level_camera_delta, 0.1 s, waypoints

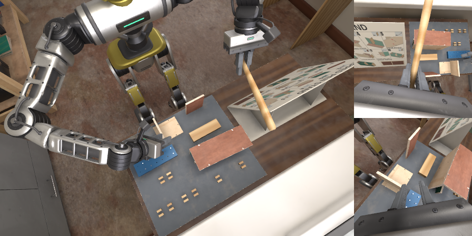R -89 664 165, 49 76 44, 87 -35 -35, 31. L 175 491 336, 10 91 -41, -97 1 -23, 12. Base. Camera 806, -6 94 34, 100 6 0

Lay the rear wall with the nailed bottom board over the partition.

R529500482557533475500 L501499500500500500488 B499500500
